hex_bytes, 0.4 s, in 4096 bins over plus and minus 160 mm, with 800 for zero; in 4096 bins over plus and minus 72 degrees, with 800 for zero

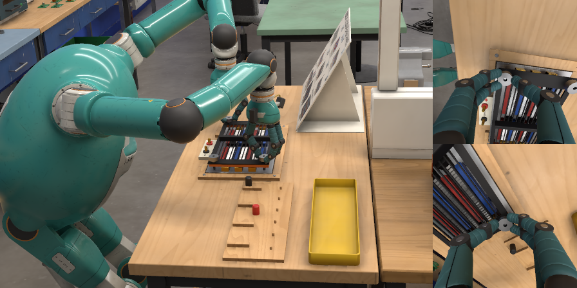R 78 726 1655, 0 100 0, 78 0 -63, 15, tips 0 -18 145, 12 11 146, -12 15 147. L -8 726 1939, 0 100 1, 100 0 -7, 15, tips 0 19 144, 12 -13 146, -12 -12 146. Base. Camera 779, -2 39 92, 100 6 0

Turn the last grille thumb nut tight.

7FC7FB8078027FBD3EFEE8008008008008008008007F37FF8027FD80C7FC7F6D28FFF8007F17F68008067F88008067F6800800800
